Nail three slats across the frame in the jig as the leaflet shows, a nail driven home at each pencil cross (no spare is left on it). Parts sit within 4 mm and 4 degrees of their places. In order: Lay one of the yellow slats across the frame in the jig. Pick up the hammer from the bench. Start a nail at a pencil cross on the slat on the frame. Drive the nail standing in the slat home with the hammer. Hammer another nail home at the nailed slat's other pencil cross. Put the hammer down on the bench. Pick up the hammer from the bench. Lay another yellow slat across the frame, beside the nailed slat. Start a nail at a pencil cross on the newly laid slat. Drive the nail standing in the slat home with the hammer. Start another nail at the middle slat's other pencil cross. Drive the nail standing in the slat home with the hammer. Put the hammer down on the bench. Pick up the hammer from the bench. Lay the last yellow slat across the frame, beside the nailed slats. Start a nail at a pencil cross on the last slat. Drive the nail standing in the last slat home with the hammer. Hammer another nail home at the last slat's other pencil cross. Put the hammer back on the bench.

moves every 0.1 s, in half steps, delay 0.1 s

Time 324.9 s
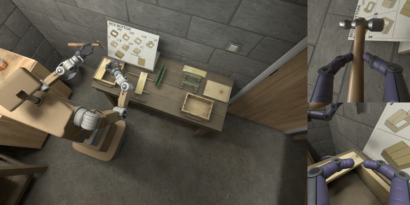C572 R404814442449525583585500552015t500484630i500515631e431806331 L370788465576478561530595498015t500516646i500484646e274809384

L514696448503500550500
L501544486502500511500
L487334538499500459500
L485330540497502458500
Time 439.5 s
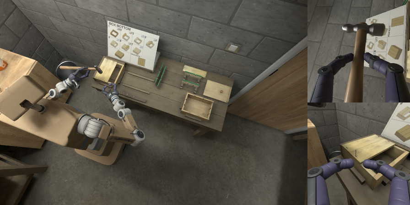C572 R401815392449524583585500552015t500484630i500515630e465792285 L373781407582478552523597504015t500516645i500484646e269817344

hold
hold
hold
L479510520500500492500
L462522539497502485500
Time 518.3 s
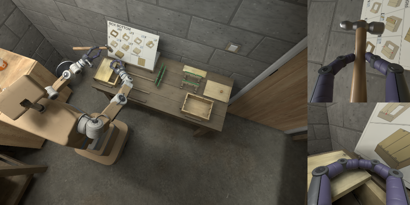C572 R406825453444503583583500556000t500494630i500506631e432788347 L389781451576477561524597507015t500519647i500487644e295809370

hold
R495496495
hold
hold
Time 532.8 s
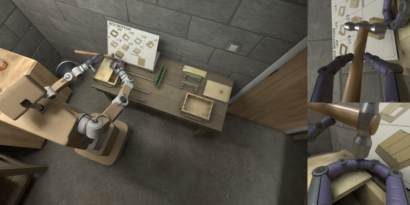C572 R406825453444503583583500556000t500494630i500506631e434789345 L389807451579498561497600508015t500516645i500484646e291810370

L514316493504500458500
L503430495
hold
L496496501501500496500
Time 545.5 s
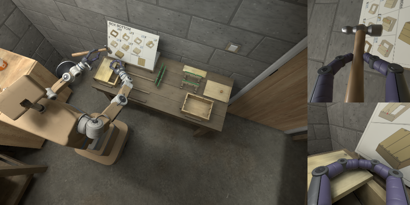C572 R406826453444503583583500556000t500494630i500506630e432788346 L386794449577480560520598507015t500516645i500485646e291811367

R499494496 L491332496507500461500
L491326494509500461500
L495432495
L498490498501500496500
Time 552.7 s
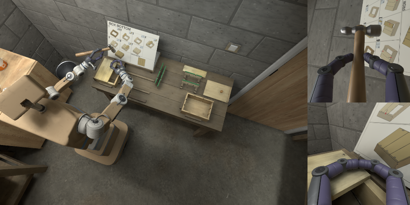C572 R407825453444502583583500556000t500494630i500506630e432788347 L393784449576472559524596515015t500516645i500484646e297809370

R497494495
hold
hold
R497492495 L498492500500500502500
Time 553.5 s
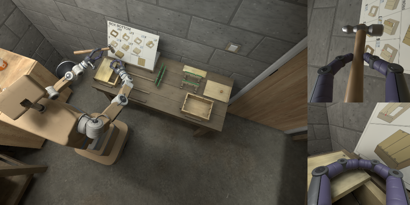C572 R407825453444503583583500556000t500494630i500506630e434788346 L392783449576475560521597513015t500516645i500484646e297809370

R497494495 L496492499
L498494498500500500500
L498494498
hold
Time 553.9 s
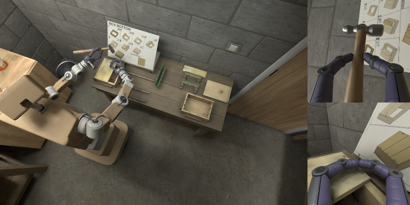C572 R406824454444503583583500556000t500494630i500506630e434788346 L392783449576477560520597512015t500516645i500484646e296809370

L494516499499500504500
L476622499495500530500
L462696497491500547500
L488534497498500508500
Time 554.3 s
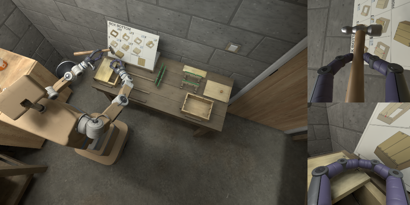C572 R407824453444502583583500556000t500494630i500506630e434788346 L391794449578486561509599510015t500516645i500484646e293810369

L527334500507500461500
L531330497507500461500
L512430494
L498488498501500496500
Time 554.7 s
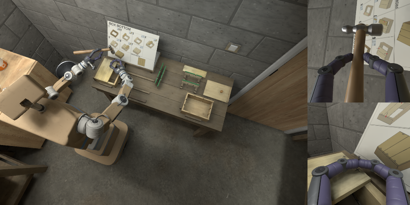C572 R407824454444503583583500556000t500494630i500506630e434788346 L392783449577478560518598512015t500516645i500484646e296809370

hold
hold
hold
hold
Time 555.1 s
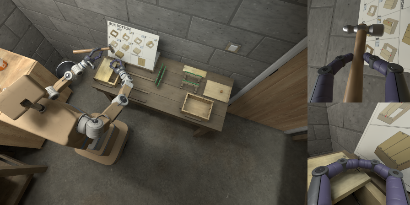C572 R406824454444503583583500556000t500494630i500506630e434788346 L392782449577477560519597512015t500516645i500484646e297809370

hold
R497496493
R497500493
hold
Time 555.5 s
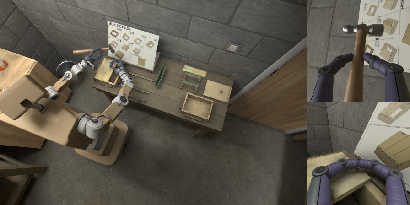C572 R406824453444503583583500556000t500494630i500506630e434789346 L392783449577477560519597512015t500516645i500484646e297809370

hold
hold
L497500497501500496500
L491524496500500498500
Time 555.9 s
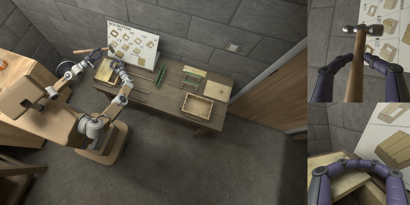C572 R407824453444502583583500556000t500494630i500506630e433788346 L392783449577477560519597512015t500516645i500484646e297809370

L472628496494500527500
L460698497491500547500
R495498495 L488538499498500508500
R497500495 L529338498507500461500
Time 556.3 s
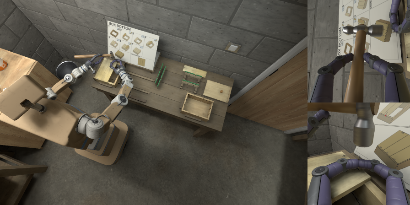C572 R406825453444502583583500556000t500494630i500506630e433788346 L387807449579493561502600509015t500515645i500483646e290811368

L533332497509500461500
L513426497504500482500
hold
hold
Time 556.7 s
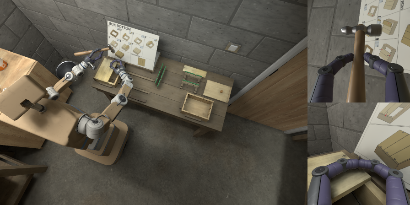C572 R406825453444502583583500556000t500494630i500506630e432788347 L392784449576475560522597512015t500516645i500484646e297809369

hold
hold
hold
R497496493
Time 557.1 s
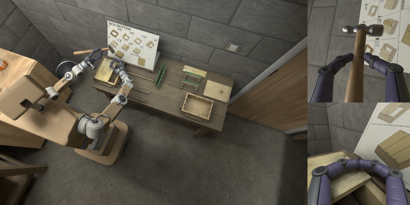C572 R406825454444502583583500556000t500494630i500506630e432788347 L392784449576475560522597512015t500516645i500484646e297809369

R495490493
R495478493
R497464493
R497460493
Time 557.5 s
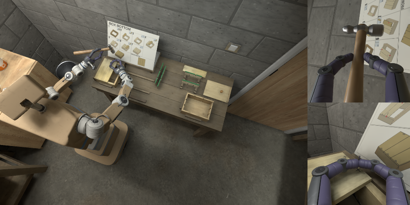C572 R406823453444503583583500556000t500494630i500506630e435789344 L392784449576475560522597512015t500516645i500484646e297809369

R499462496
R499476496
hold
hold
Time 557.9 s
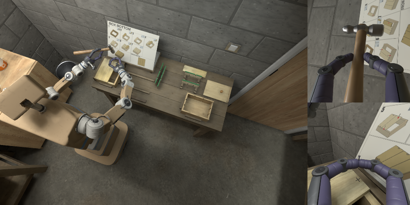C572 R406817453444503583583500556000t500494630i500506630e440790341 L392784449576475560522597512015t500516645i500484646e297809369

hold
hold
hold
R498496500
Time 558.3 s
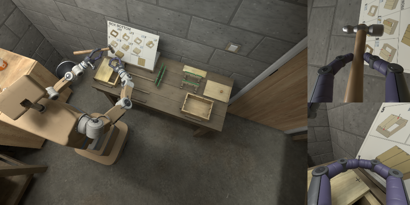C572 R406817453444503583583500556000t500494630i500506630e440790341 L392784449576475560522597512015t500516645i500484646e297809369

hold
hold
hold
R497512495
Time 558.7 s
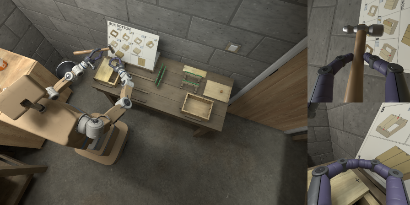C572 R406817453444503583583500556000t500494630i500506630e440790341 L392784449576475560522597512015t500516645i500484646e297809369

R497526497
R498528500
R498522498
R497514495
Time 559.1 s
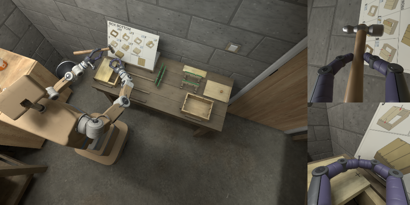C572 R406822454444502583583500556000t500494630i500506630e436789344 L392784449576475560522597512015t500516645i500484646e297809369

R497504495
R497500495
R497500495
hold
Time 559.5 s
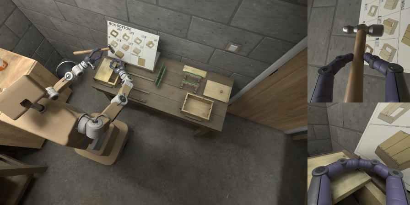C572 R406825454444502583583500556000t500494630i500506630e432788347 L392784449576475560522597512015t500516645i500484646e297809369

R497500493
hold
hold
hold
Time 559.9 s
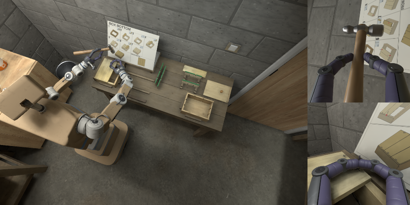C572 R406825454444502583583500556000t500494630i500506630e431787348 L392784449576475560522597512015t500516645i500484646e297809369

L502492500500500502500
R495498493 L504488501497500505500
hold
hold
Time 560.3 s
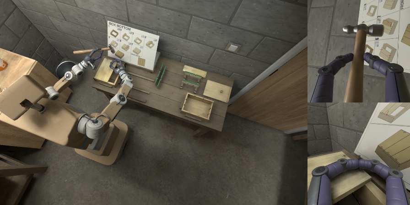C572 R406825454444502583583500556000t500494630i500506630e431787348 L392783449577478560519597511015t500516645i500484646e297809370

hold
L471620500495500532500
L451706497492500554500
R495496493 L484546498498500510500
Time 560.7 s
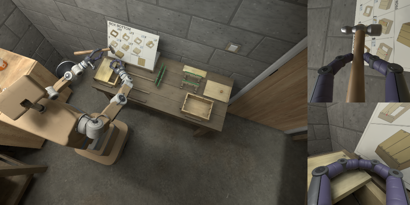C572 R406825454444502583583500556000t500494630i500506630e432787348 L391793449578487561509599509015t500516645i500485646e294810369

L533338499507500461500i500538476
L539328499507500459500t500472485i500535478
L515428497t500473486i500538476
L497492497i500536478
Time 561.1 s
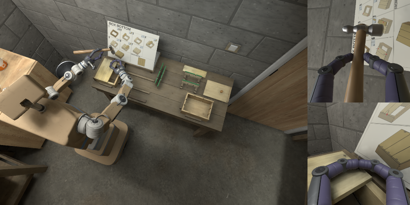C572 R406825454444503583583500556000t500494630i500506630e432788347 L393783450577479560518598511015t500516645i500485646e297809370

hold
hold
hold
R497496495 L498496498501500496500
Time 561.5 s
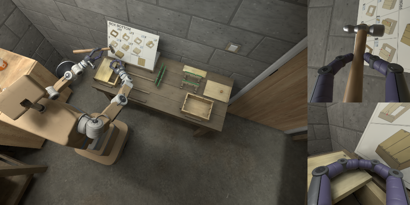C572 R406825454444503583583500556000t500494630i500506630e433788347 L393783450577479560518598511015t500516645i500484646e297809370

R497498495 L498496498499500494500
hold
L498496500499500496500
hold
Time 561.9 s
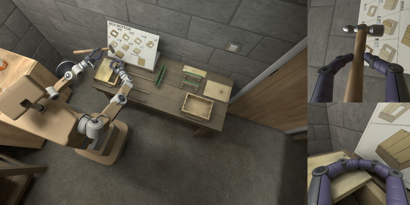C572 R406825454444502583583500556000t500494630i500506630e431787348 L393783449576478560521597510015t500516645i500484646e298809369

hold
L470620497495500532500
L449706497492500554500
L482554498497500512500
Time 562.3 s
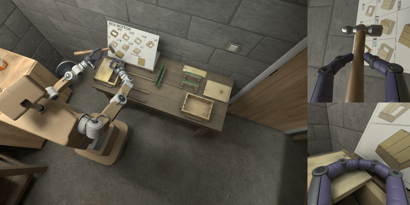C572 R406825454444502583583500556000t500494630i500506631e431787348 L391792450578485561513599509015t500516645i500485646e294810369

L534336502507500459500
L539328499507500459500
R499496494 L513432495t500474487i500539476
hold
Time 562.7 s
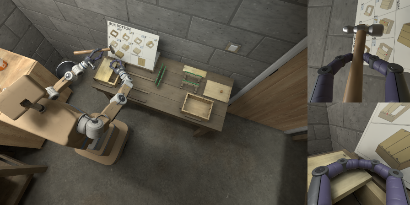C572 R406825454444502583583500556000t500494630i500506630e431787348 L393783450576478560521597510015t500516645i500484646e298809369

hold
hold
hold
L500498498503500497500
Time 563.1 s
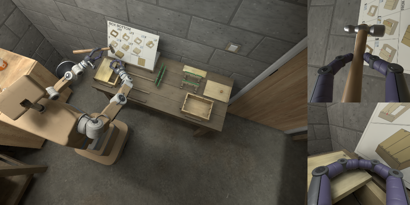C572 R406825454444503583583500556000t500494630i500506630e431787348 L392783450576477560521597510015t500516645i500484646e298809369

L502500498505502495500
hold
L498498500500500498500
L498496498
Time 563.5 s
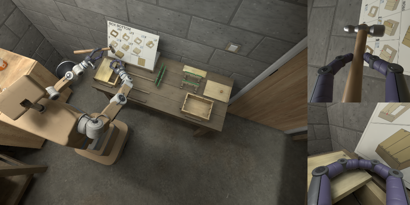C572 R406825454444503583583500556000t500494630i500506630e431787348 L393783450577475559523597512015t500516645i500484646e298809370

hold
hold
hold
L467620499495500532500
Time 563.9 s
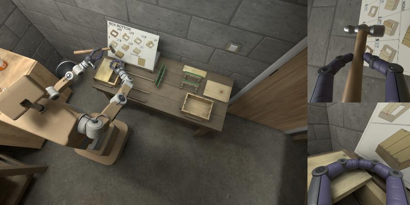C572 R406825454444503583583500556000t500494630i500506630e431787348 L393784450576475560523597511015t500516645i500484646e298809369

L445704498492500552500e427516498
Re500502498 L480552497497500512500t500473486i500537478
L536336502507500461500
L544336498507500461500
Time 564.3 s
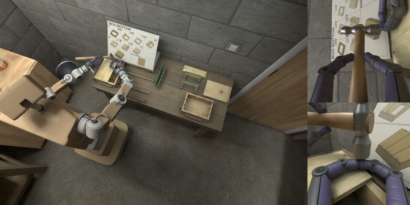C572 R406825454444503583583500556000t500494630i500506630e432788347 L387804450579490560506599508015t500517646i500485646e290811369

L517428496
hold
hold
hold
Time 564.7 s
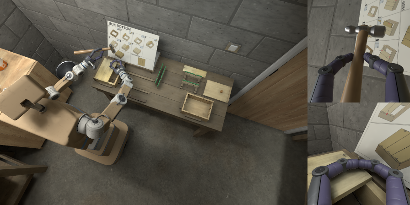C572 R406825454444503583583500556000t500494630i500506630e432788347 L393783450576475560522597511015t500516645i500484646e297809370

hold
Rt500502499i500496498
Rt500501499i500499499
Rt500499500i500501500
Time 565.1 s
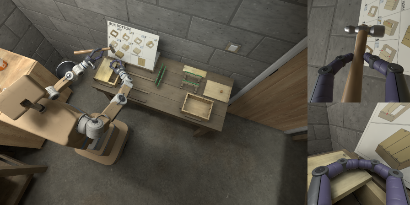C572 R406825454444503583583500556000t500494630i500506630e432788347 L393784450576475560522597511015t500516645i500484646e297809370

Rt500496500i500503500
Rt500494500i500506500
Rt500492500i500509500 L498494498
Rt500494500
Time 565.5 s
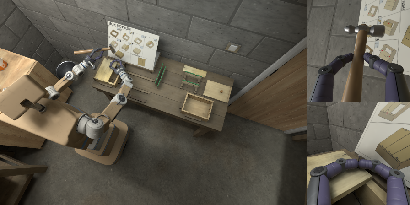C572 R406826454444503583583500556001t500490630i500508630e432788347 L393784450576475560522597511015t500516645i500484646e297809370

hold
hold
hold
hold
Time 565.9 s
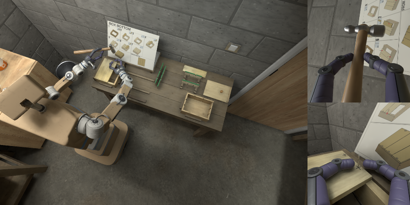C572 R406825454444503583583500556014t500485630i500515630e432788347 L393784450576475560522597511015t500516645i500484646e297809370

hold
hold
hold
R497492493
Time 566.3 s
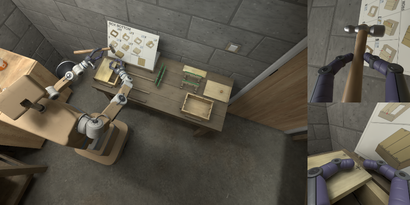C572 R406825454444503583583500556015t500484630i500516630e432788347 L393784450576475560522597511015t500516645i500484646e297809370

R498492491
hold
hold
hold
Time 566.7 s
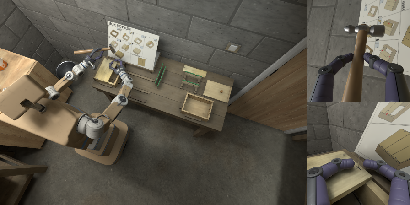C572 R406825453444503583583500556015t500484630i500516630e433789346 L393784450576475560522597511015t500516645i500484646e297809370

R504492482
R513488468
R526478457493502496500
R532464448486502491500
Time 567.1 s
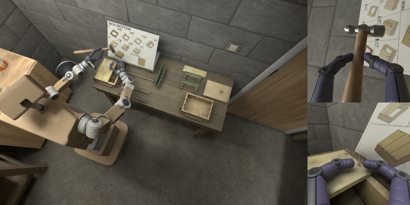C572 R408824449444504583583500556015t500484630i500516630e438791341 L393784450576475560522597511015t500516645i500484646e297809370

R537448439479502485500e582496427
R538442435475504482500e579480434
R525458454482502488500e550478462
hold
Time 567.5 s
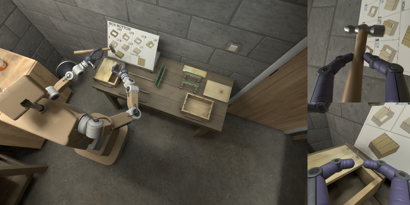C572 R417815437449523583585499552015t500484630i500516630e457791324 L393783450576475560522597511015t500516645i500484646e297809370

R496492499
hold
R497496497500500498500 L494494499501500496500
L460496511500500492500
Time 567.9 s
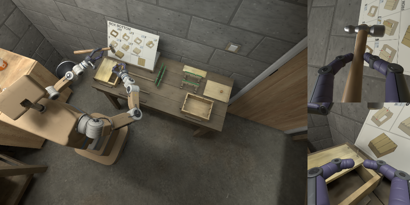C572 R417814436449524582585500553015t500484630i500516630e459790323 L393784450576475560522597511015t500516645i500484646e297809370

L426500528497502487500
L437500525
L473496508499500494500
hold
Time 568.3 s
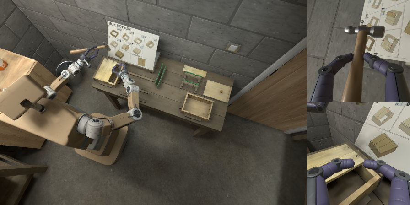C572 R417814436449525582585499553015t500484630i500516630e459790322 L382784454575472559528596510015t500516645i500484646e291810371

L501494496
R498496498
hold
hold
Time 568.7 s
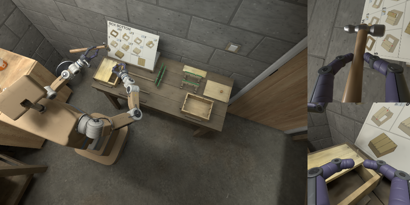C572 R417814436449525582585499553015t500484630i500516630e459790322 L382784454575471560529595510015t500516645i500484646e291810371

L496496499
hold
hold
hold
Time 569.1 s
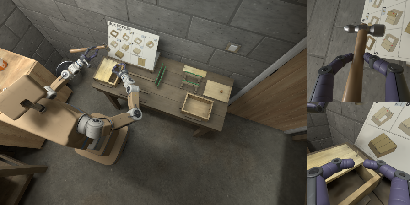C572 R417814436449525582585499553015t500484630i500516630e459790322 L382784454575471560529595510015t500516645i500484646e291810371

hold
L502516492499500504500
L517622471495500532500
L527696455491500549500
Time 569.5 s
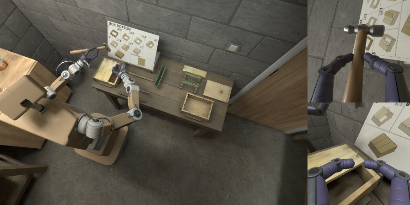C572 R417814436449525582585499553015t500484630i500516630e459790322 L384796452578481560519598508015t500516645i500484646e290811369

L502536490498500508500
L476334533507500459500i500539475
L474328535509500459500i500536477
L490448506503500488500i500538475
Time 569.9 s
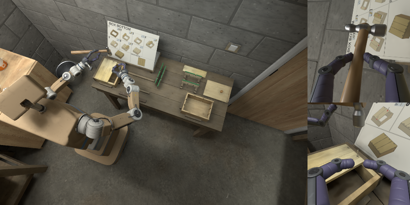C572 R417814436449525582585499553015t500484630i500516630e459790323 L383787454576474560526596510015t500516645i500484647e290811369

L514616473494500527500i500536477
L527696455491500547500
L503538488498500510500
L474332533507500461500
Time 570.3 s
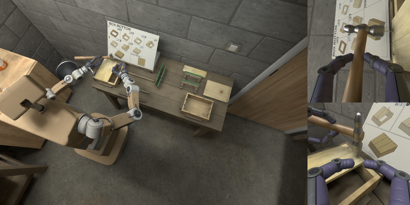C572 R417814436449525582585499553015t500484630i500516630e459790322 L386810448579491560508600505015t500517645i500485645e290812367

L472330535509500461500
L490446508503500486500
L514616473494500525500
L527698453491500547500
